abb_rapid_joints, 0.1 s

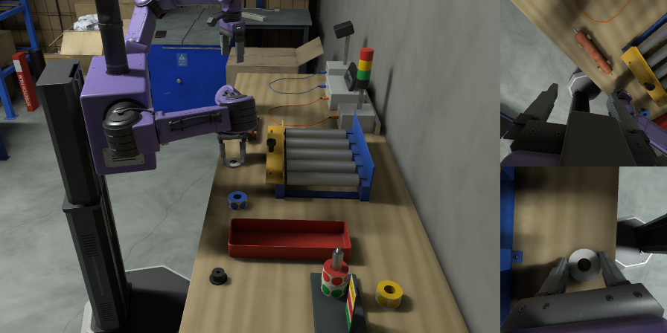R joints 95 2 74 94 -44 -119 44, 379 15 867, -1 -39 -92, -100 4 0, 58. L joints 160 53 44 107 -11 -118 100, 425 273 1150, 0 0 -100, 35 -94 0, 94. Torso joints 719. Base. Camera 180 -1274 1649, 17 83 -53, 98 -20 0
T_ROB_R: MoveAbsJ [95.2,1.6,73.6,94.2,-44.2,-118.9,43.7], vmax, fine, tool0;
T_ROB_R: g_MoveTo 57.6;
T_ROB_L: MoveAbsJ [160.0,53.1,44.2,106.9,-11.4,-118.2,99.9], vmax, fine, tool0;
T_ROB_L: g_MoveTo 94.0;
Set_torso [718.9];
Set_base [0.0,0.0,0.0];

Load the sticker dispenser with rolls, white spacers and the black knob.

T_ROB_R: MoveAbsJ [97.0,2.4,74.4,95.1,-42.0,-120.1,44.1], vmax, fine, tool0;
T_ROB_R: g_MoveTo 47.6;
Set_base [-0.1,0.0,0.0];
